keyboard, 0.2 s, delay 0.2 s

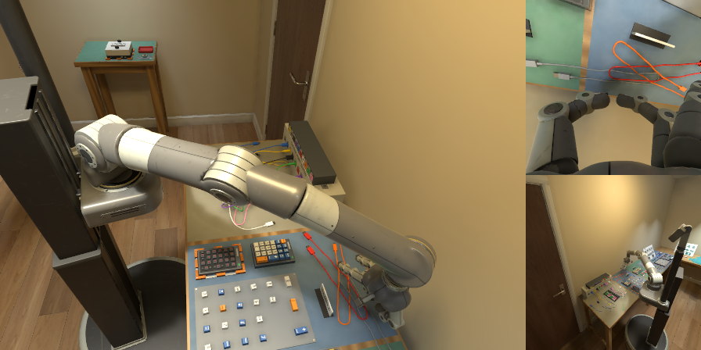R 359 807 381, 9 99 14, -40 -9 91, 9, tips 0 -18 157, 30 124 158, 0 15 160, -30 122 160. Base. Camera 1716, 4 68 73, 100 -7 0

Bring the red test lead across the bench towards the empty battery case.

> a1 f38
